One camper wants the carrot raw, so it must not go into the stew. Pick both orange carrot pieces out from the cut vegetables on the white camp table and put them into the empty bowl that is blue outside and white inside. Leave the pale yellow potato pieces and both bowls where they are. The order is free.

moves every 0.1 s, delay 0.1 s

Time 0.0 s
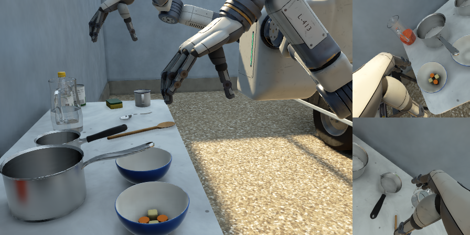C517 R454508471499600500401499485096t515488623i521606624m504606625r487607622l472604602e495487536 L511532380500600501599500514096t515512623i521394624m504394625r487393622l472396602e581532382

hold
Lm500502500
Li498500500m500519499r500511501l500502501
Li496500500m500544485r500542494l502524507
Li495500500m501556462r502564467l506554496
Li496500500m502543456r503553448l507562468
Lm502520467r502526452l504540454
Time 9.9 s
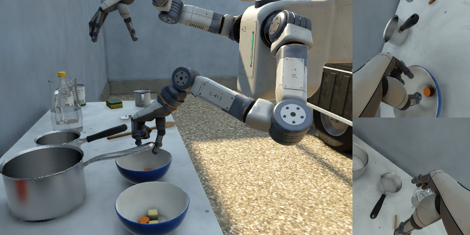C517 R454508471499600500401499485096t515488623i521606624m504606625r487607622l472604602e495487536 L480576434489597480586500449020t515478624i515428626m507458572r490459563l479461558e558549396

L502456484499518499500r500500502l500500501
L502467469499519499500
L502481456499519499500e512479482
L502492450500519500500r500501501e515484486
L503497448500519500500
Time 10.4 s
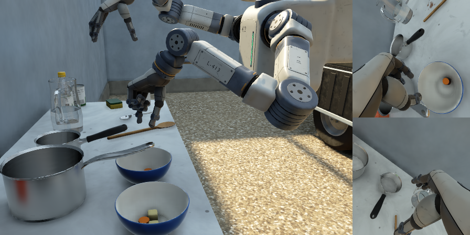C517 R454508471499600500401499485096t515488623i521606624m504606625r487607622l472604602e495487536 L481558419483597483564498424021t515478624i515428626m507456574r490459566l478461560e560537386

L503500448499519500500
L503502447499519500500
L503507448499519500500
L502513449499519500500
L501522454499518500500
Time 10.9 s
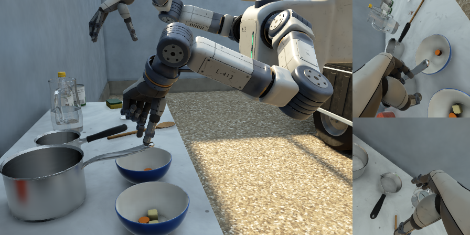C517 R454508471499600500401499485096t515488623i521606624m504606625r487607622l472604602e495487536 L482560390477597490534498406021t515478624i515428626m507456574r490460566l478461560e558531384

L501533460498516500500
L501538473498512500500
L500536486
L500525495499502499500
L500512499
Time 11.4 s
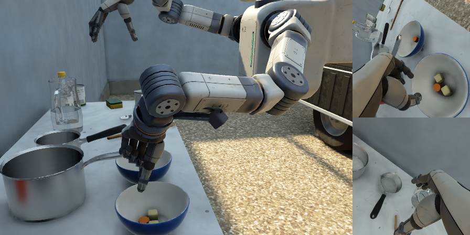C517 R454508471499600500401499485096t515488623i521606624m504606625r487607622l472604602e495487536 L483577375475597494514497401021t515478624i515428626m507456574r490460566l478461560e549532387

L500503499499500500500
L500500500
hold
hold
L500516500
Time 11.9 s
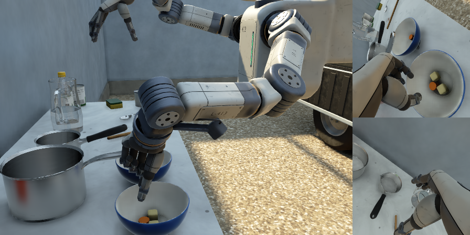C517 R454508471499600500401499485096t515488623i521606624m504606625r487607622l472604602e495487536 L483579375475597493514496401021t515478624i515428626m507456574r490460566l478461560e549532387

L499531499500499499500
L499536500
L499532500t500495500i499506500
L500524500
L499514500t500495500i500506500
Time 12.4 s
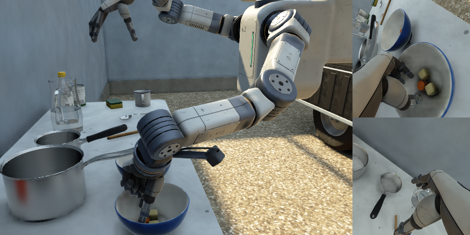C517 R454508471499600500401499485096t515488623i521606624m504606625r487607622l472604602e495487536 L483594375477597493515496401018t515476625i515430626m507456574r490460566l478461560e546536391

L500507500t500495500i501507500
L500502500t500495500i501507500
Li500507500
Lt500499499i500503499
Lt501495498i501507497m500500499r500500499l501500499
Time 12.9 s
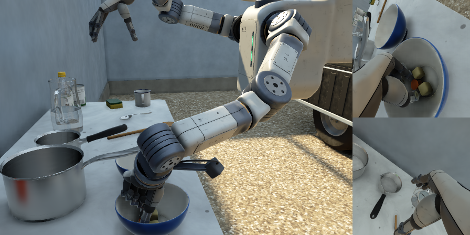C517 R454508471499600500401499485096t515488623i521606624m504606625r487607622l472604602e495487536 L483597374476597492514496401009t515471625i515438626m507456574r490460566l478461560e545536391

Lt501490497i502510496m500500497r500500497l501500497
L500499500t501487497i502511497
L499492500m500500497r500500497
L498481499m500500497r500500497l501499497
L499466499500499500500t501489497i501511496m500500497
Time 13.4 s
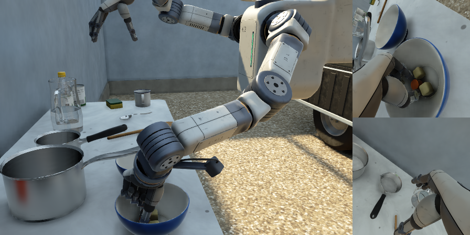C517 R454509471499600500401499485096t515488623i521606624m504606625r487607622l472604602e495487536 L483594374477597492514496401007t515470624i516439626m507456571r490460563l479461557e546535391

L500454500500497500500m500500497r500500497
L501448502499492501500m500500497r500499497l500500498
L500447505498486502500
L499452514498483502500m500500497r500499497l500500498
L497458526498481502500e524493490
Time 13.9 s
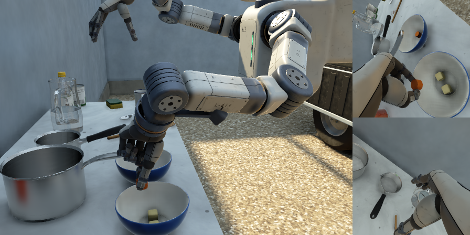C517 R454508471499600500401499485096t515488623i521606624m504606625r487607622l472604602e495487536 L482568376476596487530494405007t515470624i515439625m507456567r490459559l479460553e556531384

L496469538498481502500m500500497r500499498l500499498e521496493
L495479547499481503500
L493489551499481503500
L493495552499481503500m500499499r500499499l500499499
L493499554499480503500
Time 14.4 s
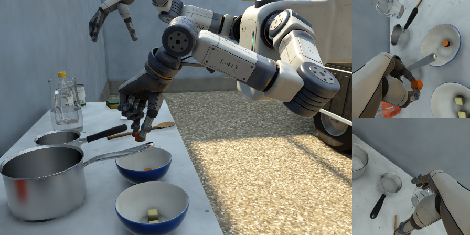C517 R454508471499600500401499485096t515488623i521606624m504606625r487607622l472604602e495487536 L479556398479594475561493421007t515470624i515439625m507456563r490459557l478459551e562532383

L493501553499480504500
L493507551499480504500
L493516547499481503500
L494530534500483503500
L496542520499485503500
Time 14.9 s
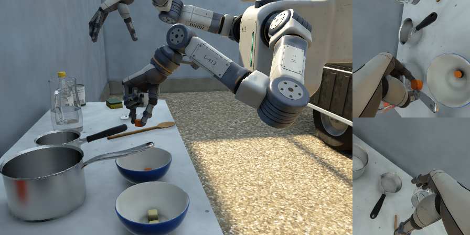C517 R454508471499600500401499485096t515488623i521606624m504606625r487607622l472604602e495487536 L476561426484593466585495447008t515470624i515439625m507455563r490458556l478458550e551543393

L499542508499490502500
L499534502
L500520499500499500500
L500506499
hold
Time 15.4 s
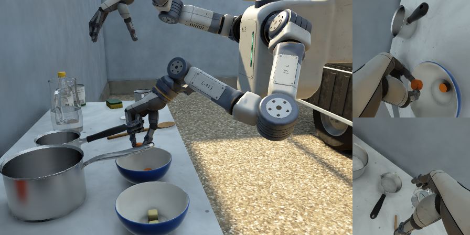C517 R454508471499600500401499485096t515488623i521606624m504606625r487607622l472604602e495487536 L475578429487592463591496459008t515470624i515439625m507455563r490458556l478458550e554549397

L500500500
L500501499
L500510497
L500520494
L501529491500501500500
L501534489
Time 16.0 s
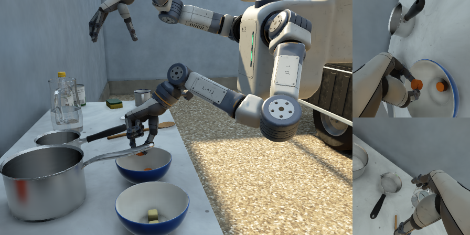C517 R454508471499600500401499485096t515488623i521606624m504606625r487607622l472604602e495487536 L475584427487592463591496458008t515470624i515439625m507455563r490458556l478458550e558550396

L501528492
L501519496
L500512499
L500509500t501492498i501508498r500499500
L500506500t500497499i500503499
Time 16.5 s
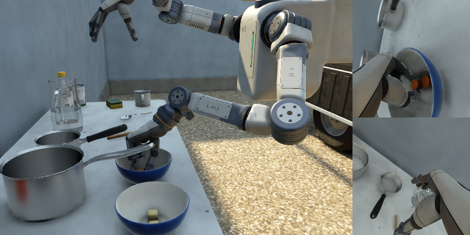C517 R454508471499600500401499485096t515488623i521606624m504606625r487607622l472604602e495487536 L476595424487592463591496458008t515470624i515439625m507455563r490458556l478458550e561552397

Lt500501500i500499500r500501500
Lt500503500i500497500r500501500
L500500500t500505500i500496500
Lt500504500
Lt500502500i500496500m500500502r500501502l500501501
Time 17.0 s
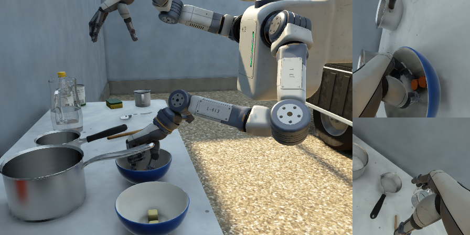C517 R454508471499600500401499485096t515488623i521606624m504606625r487607622l472604602e495487536 L476597424487592463591496458014t515474624i515435625m507455563r490458556l478458550e562552397

L500498500m500501507r500501504l500501503
L500490501m500502507l501502506
L500480502m499501508r500501506l501501504
L499466506
L500455511t501506500i500494500m500500502r499500504l500500502
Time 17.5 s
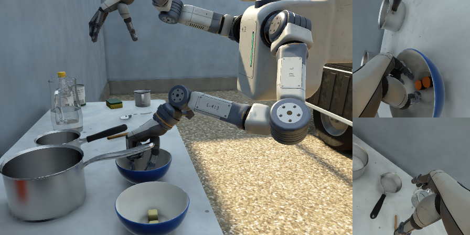C517 R454508471499600500401499485096t515488623i521606624m504606625r487607622l472604602e495487536 L476590425487592463591496458016t515475624i515432625m506457571r491460562l479460555e559550396

L504450510t501518500i500482500m500500502r499500503
L510450507t500524500i499476500
L519452501i500481500r500500502l500500502
L524455497
L524464495
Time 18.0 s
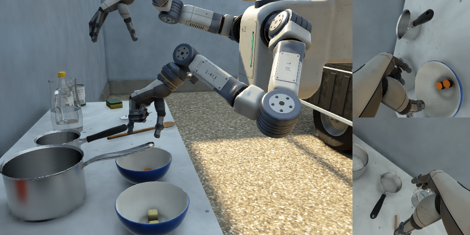C517 R454509471499600500401499485096t515488623i521606624m504606625r487607622l472604602e495487536 L481564428486592463590496457050t515498624i515408626m506457574r490460566l478460558e554544392

L520475495l501500501
L511487496
hold
L500500500
hold
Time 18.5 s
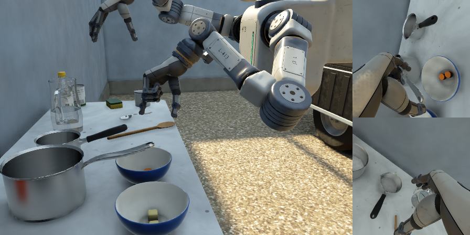C517 R454509471499600500401499485096t515488623i521606624m504606625r487607622l472604602e495487536 L488554426487592463590496458053t515500624i515407626m506457574r490460566l479460559e555540390

hold
L500500500
hold
hold
hold
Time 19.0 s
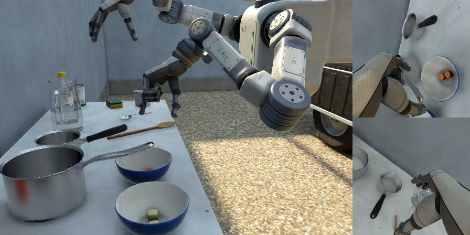C517 R454508471499600500401499485096t515488623i521606624m504606625r487607622l472604602e495487536 L488554427487592463590496458053t515500624i515407626m506457574r490460566l479460559e555540390

hold
hold
hold
hold
hold
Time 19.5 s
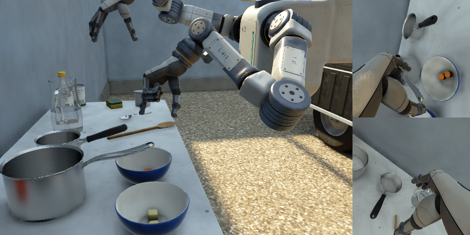C517 R454508471499600500401499485096t515488623i521606624m504606625r487607622l472604602e495487536 L488554427487592463590496458053t515500624i515407626m506457574r490460566l479460559e555540390

done
